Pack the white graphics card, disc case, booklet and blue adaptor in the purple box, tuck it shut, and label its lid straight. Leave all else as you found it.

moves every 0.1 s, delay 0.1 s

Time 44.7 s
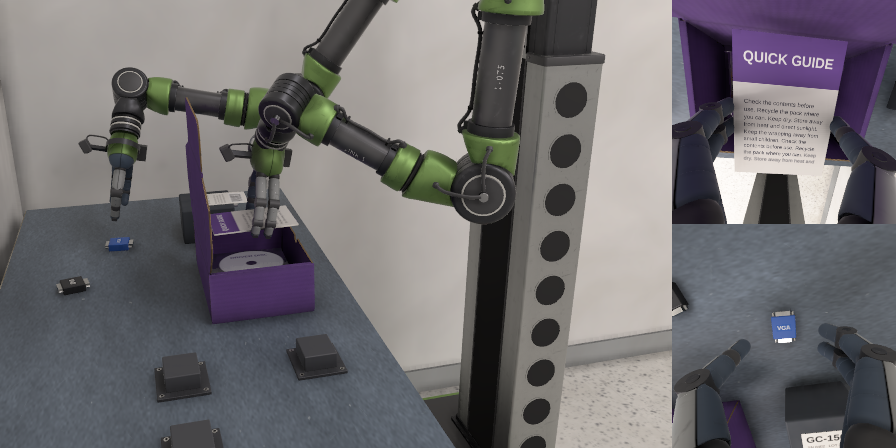C521 R383631602481598497482500598075t500453646i512545647m488545647e477583632 L460621557480598494472500596100t500559646i512441647m488443646e555598532

hold
hold
hold
L501500499
hold
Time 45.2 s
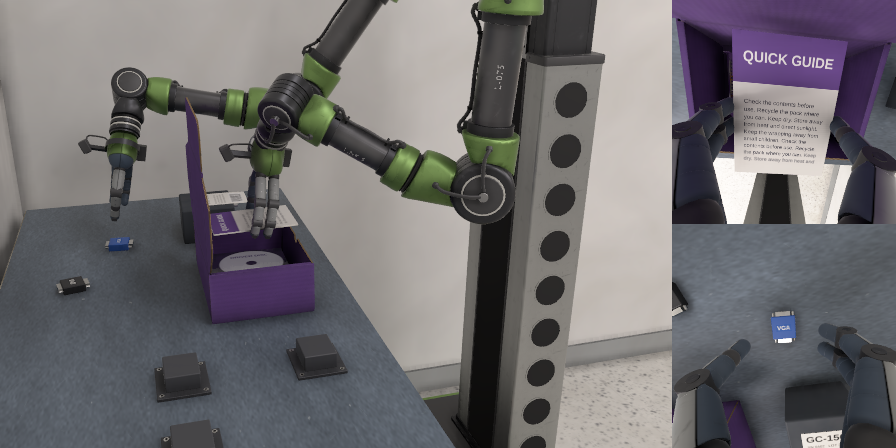C521 R383631602481598497482500598075t500453646i512545647m488545647e476583632 L460621557480598495473499596100t500559646i512441647m488443646e555598532

L501500498
R502498499 L501500499
hold
hold
R501499500
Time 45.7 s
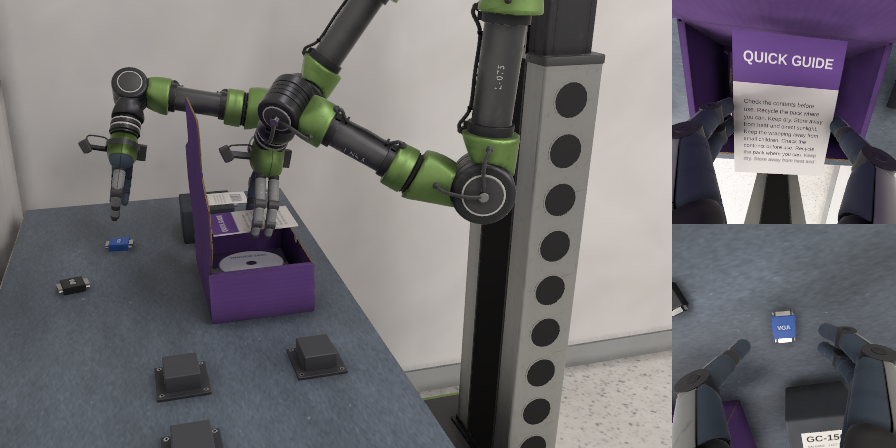C521 R383631602481598497482500598075t500453646i512545647m488545647e477583631 L459621557480598495473499596100t500559646i512441647m488443646e555598532

hold
L499508499
L495524498502500501500
L494539497505499502500
L496549497507499502500
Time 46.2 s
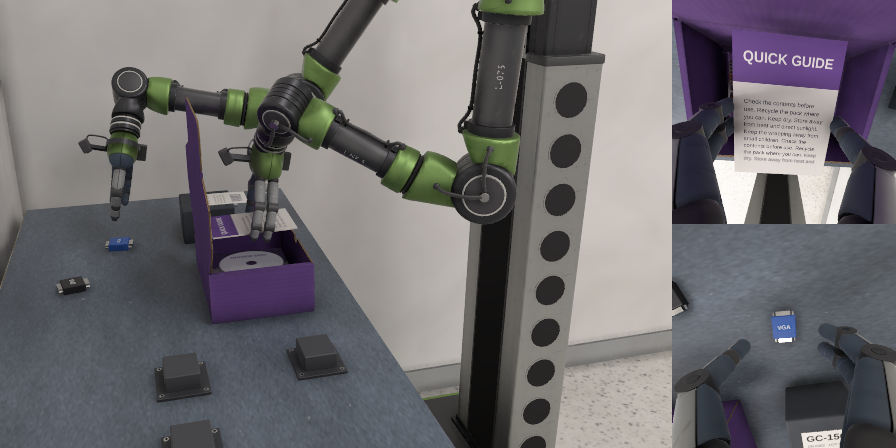C521 R383631602481598497482500598075t500453646i512545647m488545647e476583631 L458625556480598496473498596100t500559646i512441647m488443646e557598531

L499547498507500502500
L501538499
L501524500
L502513500501500501500
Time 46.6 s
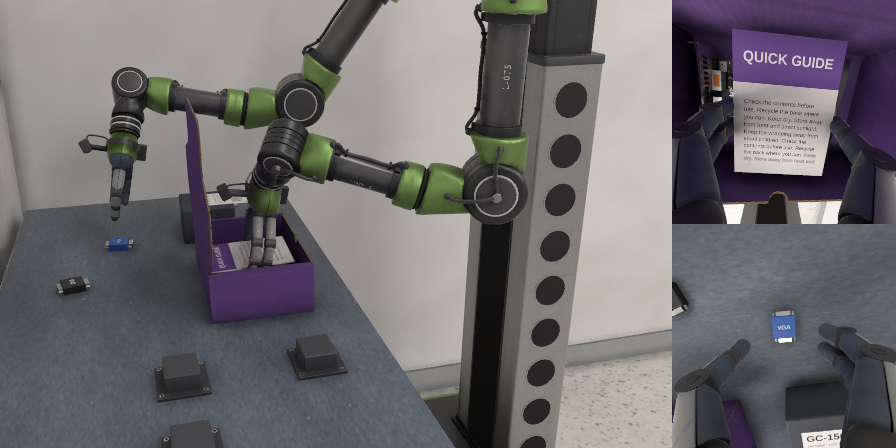C521 R383631602481598497482500598075t500453646i512545647m488545647e476583631 L457639556478598502473492596100t500559646i512441647m488443646e560598531

L501505500
hold
hold
R500515500t500504500i500496500m500496500 L501499500t500494501i500505501m500507501
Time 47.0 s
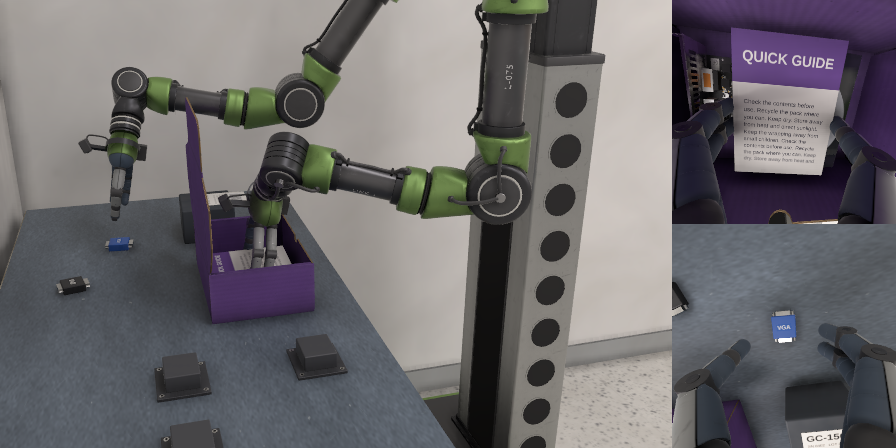C521 R383631602481598497482500598075t500453646i512545647m488545647e476583631 L458642556478597503473491596100t500559646i512441647m488443646e561598531

R499530500500501500500t500505500i500495500m500495500 L501498500t500498500i500502500m500502500
R499540500 L501497500t500501500i500499500m500499500
R500539500t500505500i500495500m500495500 L501494500t500502500i500498500m500498500
R501534500t500505500i500495500m500495500 L502482500498500500500t500503500i500496500m500497500
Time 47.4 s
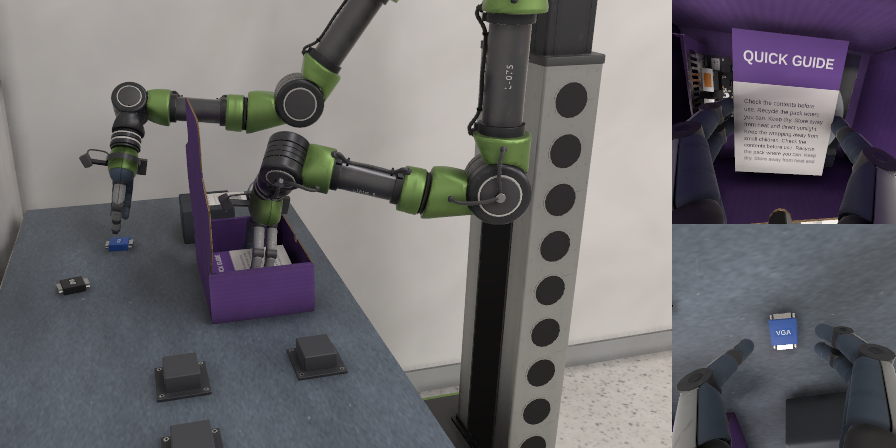C521 R383640602481598497482500598067t500458646i512541647m488541647e476582631 L458642556478597503473491596102t500560646i512440647m488442646e561598531

R501529499t500505500i500495500m500495500 L503468500496500501500t500503500i500496500m500496500
R501519499t500505500i500495500m500495500 L505451499493500501500i500498500m500496500
R501510500t500505500i500495500m500495500 L507443494492500501500t500502500m500496500
Rt500505500i500495500m500495500 L512452477492500504500
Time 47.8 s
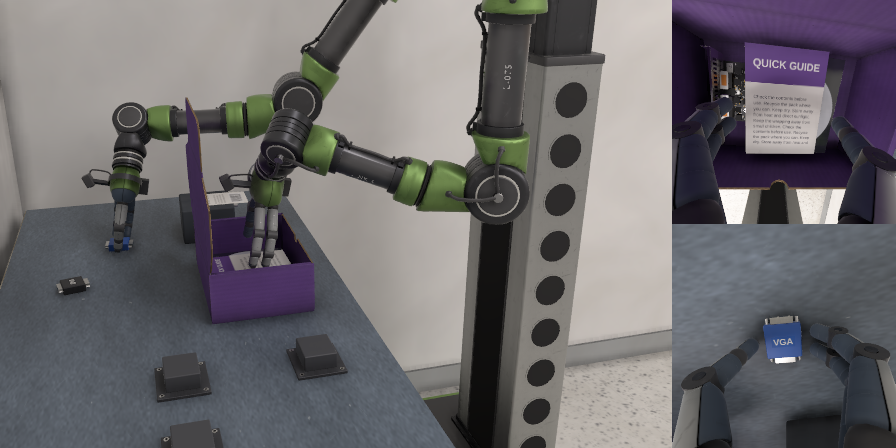C521 R383649602481598497482500598056t500463646i512536647m488536647e475582631 L458631556477597498473495596109t500563646i512437647m488438646e560598531

Rt500505500i500495500m500495500 L516468457494499506500t500501500i500499500
Rt500505500i500495500m500495500 L520484441496499508500t500501500
Rt500505500i500495500m500495500 L520492434497500509500
Rt500506500i500494500m500495500 L520496432497500509500
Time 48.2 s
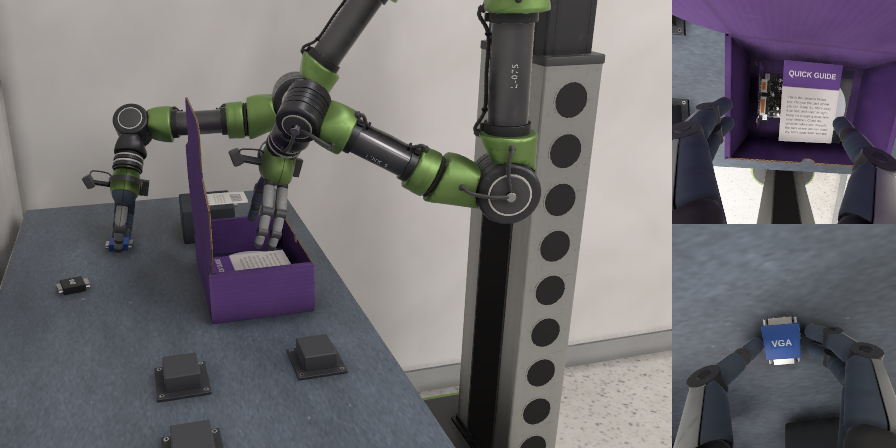C521 R383649602481598497482500598046t500469646i512531647m488533647e475582631 L463620542470595492473500596112t500565645i512436647m488436646e564598531

Rt500506500i500494500m500495500 L520498432497500509500
Rt500506500i500494500m500494500 L520498432497500509500
Rt500500499i500499500 L521498432497500510500
Rm500494499 L521498432496500510500
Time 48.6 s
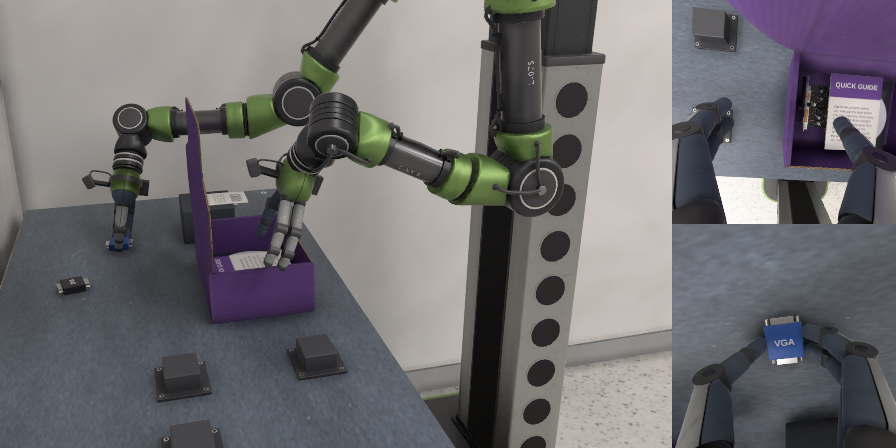C521 R383649602481598497482500598038t500473646i512528648m488529647e475582631 L470619517459591490473499596112t500565645i512436647m488436646e573596538

Rm500494499 L520498436496499509500
Ri500499499 L514499454497499506500
Rt500504500i500496499m500498500 L508499474
Rt500508498i500493498m500495499
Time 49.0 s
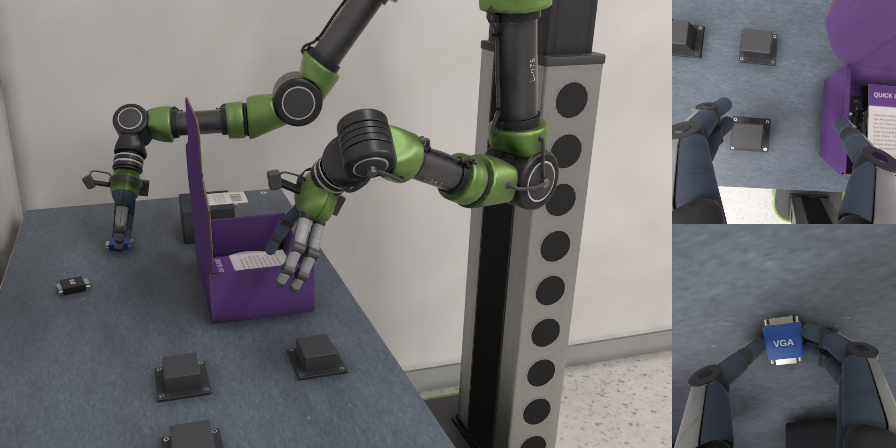C521 R383649602481598497482500598039t500471645i512527647m488528647e475582631 L475619501452587487473499596112t500565645i512436647m488436646e572596542

Rt500512497i500490498m500492498
hold
Rm500491498
hold
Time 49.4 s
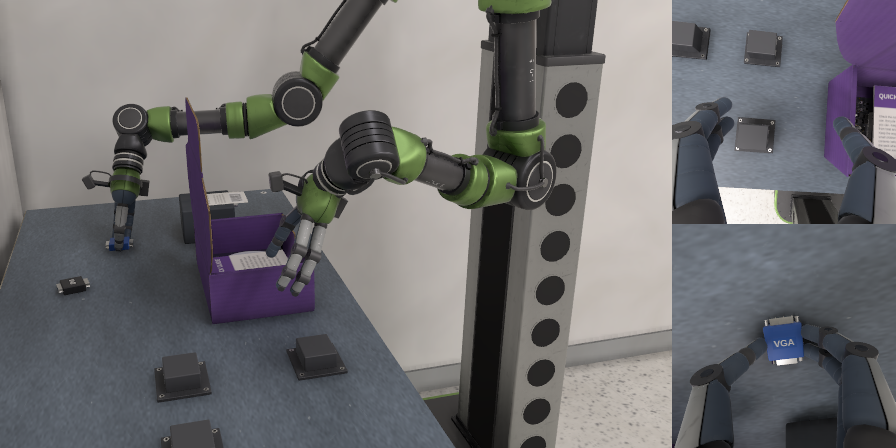C521 R383649602481598497482500598036t500473645i512526647m488527646e475582631 L475619500452587486472500596112t500565645i512436647m488436646e571596542

hold
R501491500
R501480502
R501466509
R503455517
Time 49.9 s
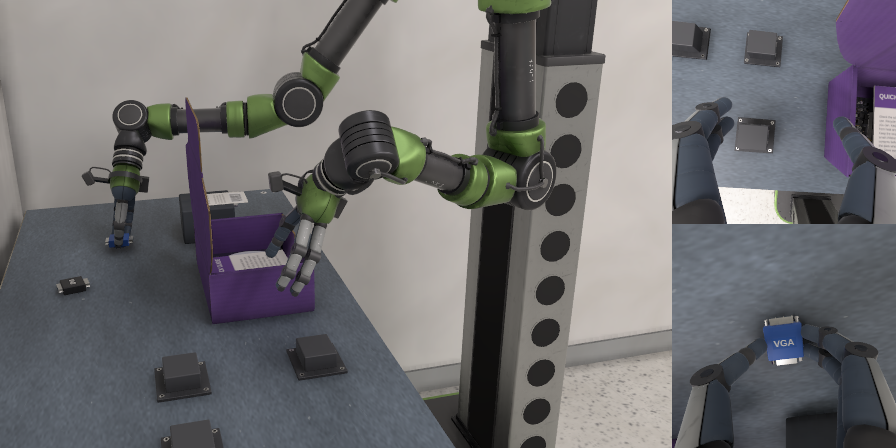C521 R383646602481598497482500598036t500473645i512526647m488527646e476582631 L475619500452587486472500596112t500565645i512436647m488436646e571596542

R510451524
R519452528500499501500
R532460529499496502500
R543467529499494504500
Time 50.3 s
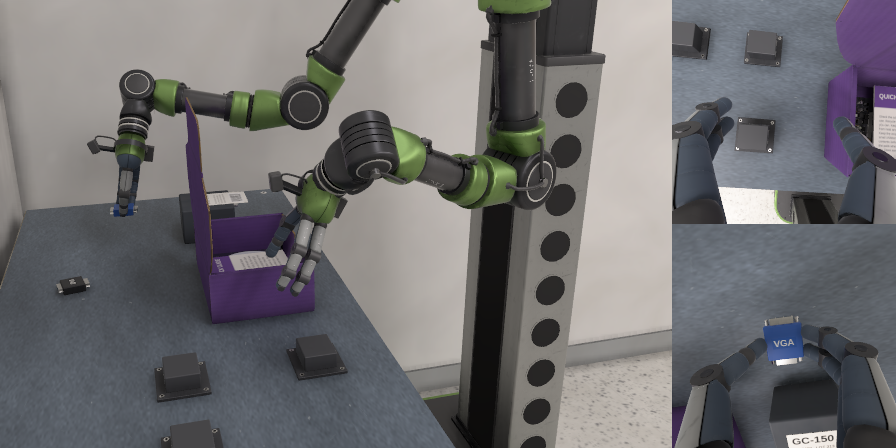C521 R386631610480598496482500598036t500473645i512526647m488527646e479584634 L475619500452587486472500596112t500565645i512436647m488436646e571596542

R553475528499493505500
R554481527499493505500
R541488519
R523494511500497501500
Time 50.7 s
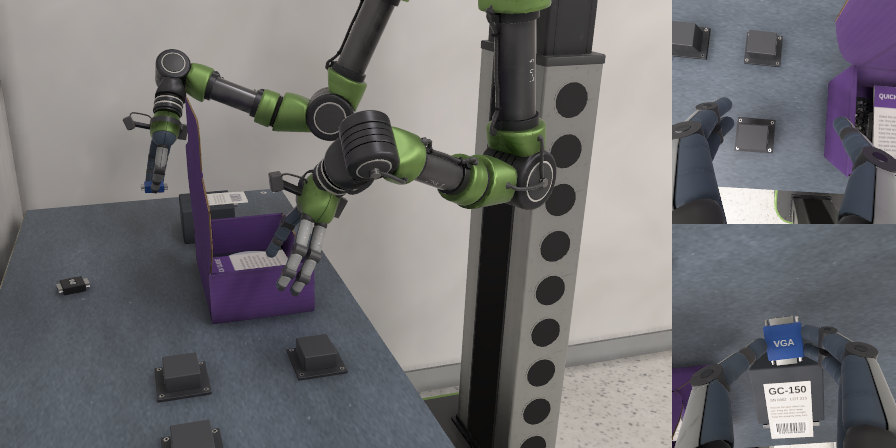C521 R402623619475597493475500597036t500473645i512526647m488527646e493591638 L475619500452587486472500596112t500565645i512436647m488436646e571596542

L500500500
hold
hold
hold
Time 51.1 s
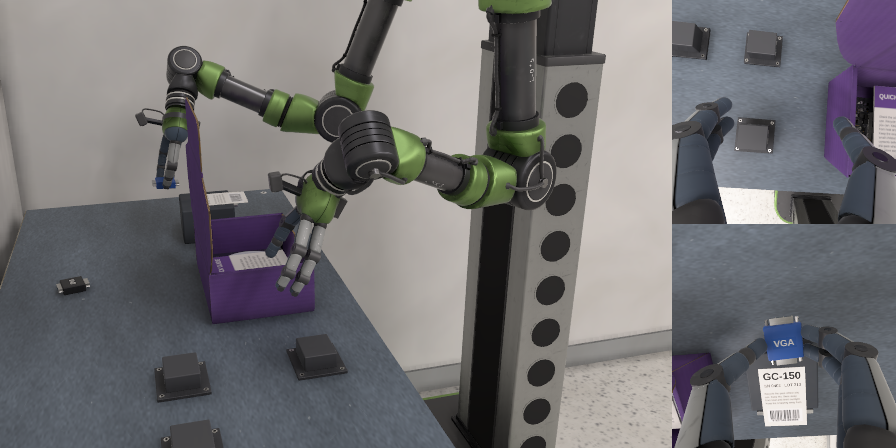C521 R405622621475597493473500596036t500473645i512526647m488527646e497593639 L475619500452587486472500596112t500565645i512436647m488436646e571596542

B496501500
B484502500
B468504500
B454506501
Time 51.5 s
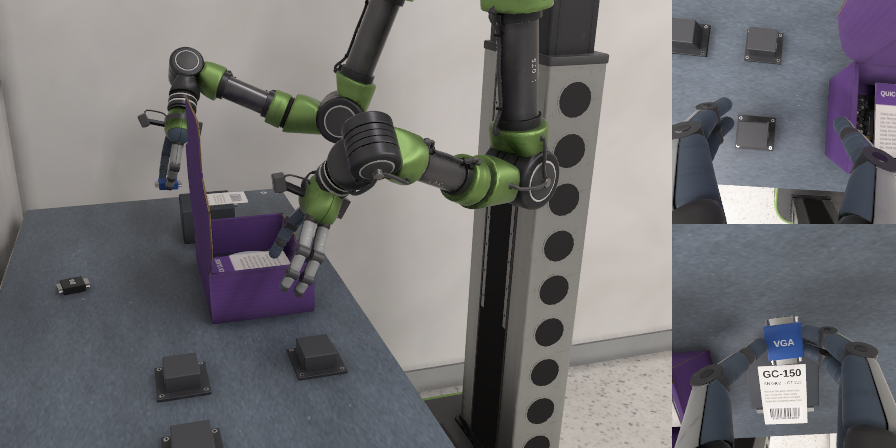C521 R408623621476597493473500596036t500473645i512526647m488527646e499593639 L478619500453587486472500596112t500565645i512436647m488436646e573596542

B446507501
B445507500
B451506500
B464505500
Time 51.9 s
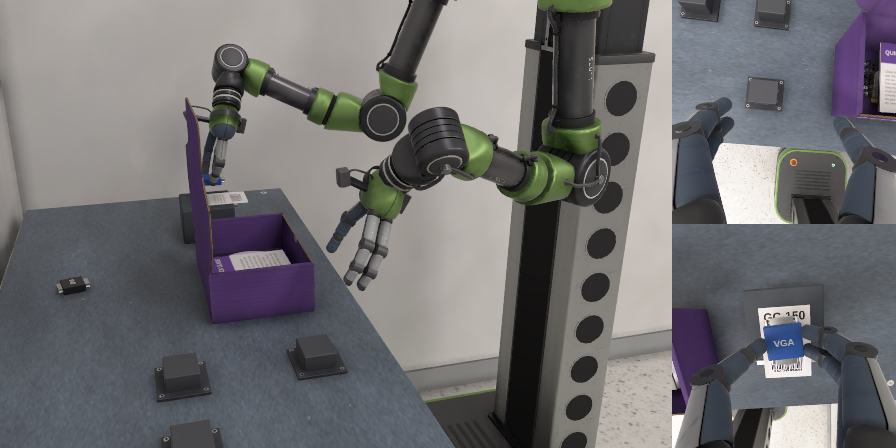C521 R432621625475596493473500596036t500473645i512526647m488527646e520593642 L502618504452586486472500596112t500565645i512436647m488436646e594596546

B481503501
R496502499
hold
hold
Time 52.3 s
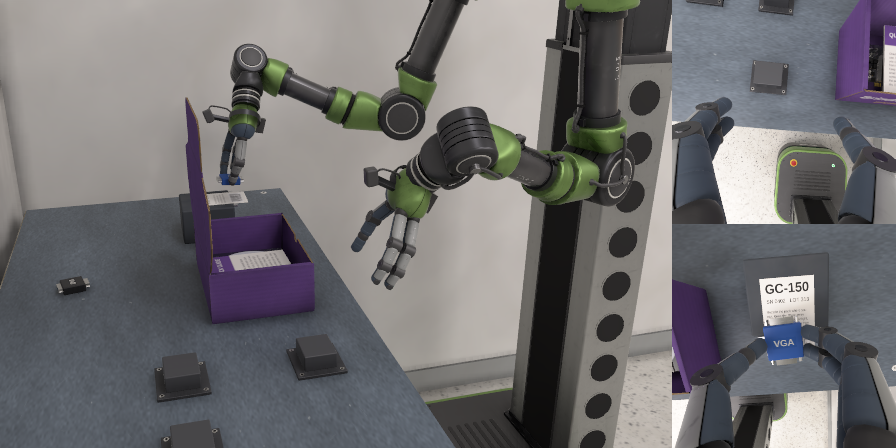C521 R438622625475597493473500596036t500473645i512526647m488527646e530593643 L508619504452587486472500596112t500565645i512436647m488436646e604596547

hold
hold
hold
hold
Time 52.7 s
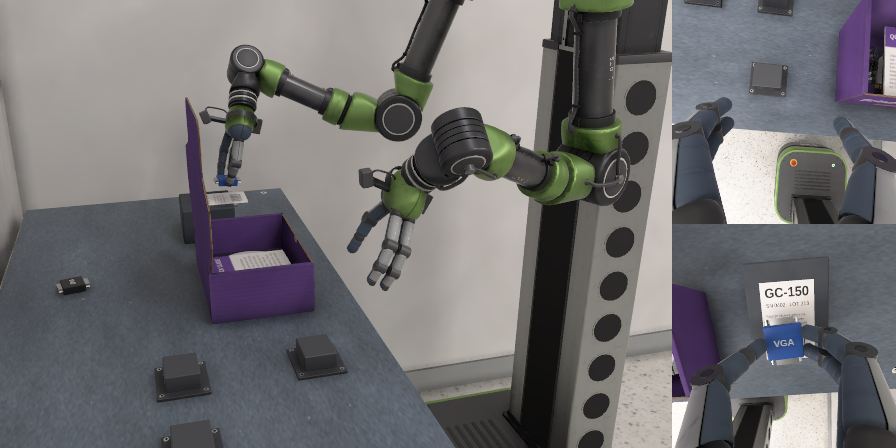C521 R438622625475597493473500596036t500473645i512526647m488527646e529593643 L508619505452587486472500596112t500565645i512436647m488436646e604596547

hold
hold
hold
hold
